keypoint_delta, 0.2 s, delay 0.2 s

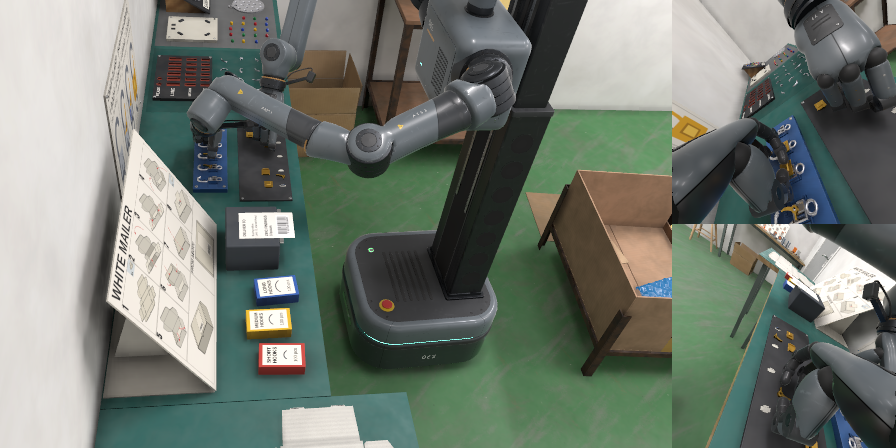R -57 1024 1336, 0 100 1, -18 1 -98, 8, tips 18 29 107, 25 63 109, 6 44 74, -13 40 66. L -199 1013 1270, -1 100 1, 27 2 -96, 0, tips 17 -36 107, 25 -58 109, 6 -45 64, -14 -43 56. Camera 1040, 7 69 72, 99 -11 0

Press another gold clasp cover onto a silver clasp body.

R498505494498499495501499504t500502500i500497498m500500500r500500500 L499503498500501501498501500t501494497i500505497m500500500r500501500
